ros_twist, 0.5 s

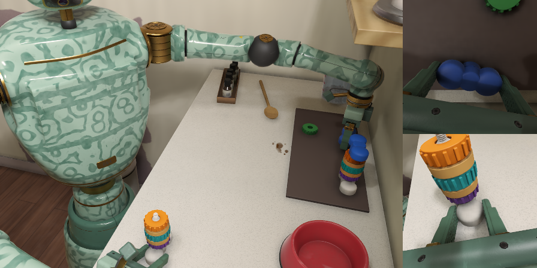R 517 -51 18, -39 82 -42, 90 43 0, 39. L 509 641 33, -1 -1 -100, -43 91 0, 92. Base. Camera 953 -243 667, -66 48 -58, 59 81 0

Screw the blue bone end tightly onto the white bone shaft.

right_twist: {linear: {x: 0.000, y: 0.000, z: 0.000}, angular: {x: 0.00, y: 0.00, z: 0.00}}
right_gripper: {position: 0.000}
left_twist: {linear: {x: 0.000, y: -0.164, z: 0.139}, angular: {x: 0.02, y: 0.00, z: 0.11}}
left_gripper: {position: 0.081}
cmd_vel: {linear: {x: 0.000, y: 0.000}, angular: {z: 0.000}}
